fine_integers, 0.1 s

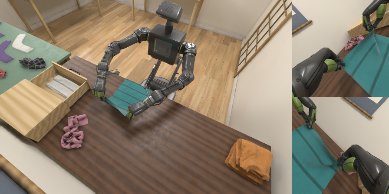R 753 -139 119, 41 19 -89, 81 38 45, 0, tips 11 43 123, 21 47 125, 3 50 127, -12 47 122, -27 49 109. L 765 88 123, 38 -26 -89, -73 50 -46, 0, tips 13 -57 121, 22 -51 126, 3 -46 125, -13 -47 122, -28 -49 109. Base. Camera 1057 329 886, -51 -24 -83, -49 87 5
75264,-13923,11939,15257,23886,5687,0,1077,4303,12346,2130,4723,12463,292,5037,12681,-1235,4668,12153,-2710,4886,10887,76526,8799,12303,-13266,25246,-6128,0,1256,-5689,12081,2220,-5081,12579,278,-4572,12459,-1265,-4685,12168,-2772,-4902,10931,0,0,0

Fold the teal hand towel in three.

74818,-14107,11892,15305,23735,5791,0,2136,8242,9860,1793,2412,11169,556,3439,11779,-1204,4675,12141,-2717,4880,10887,75922,8713,12256,-13337,25125,-6191,0,2087,-8811,9954,1855,-2522,11251,574,-3565,11838,-1263,-4705,12166,-2772,-4971,10930,1,0,0
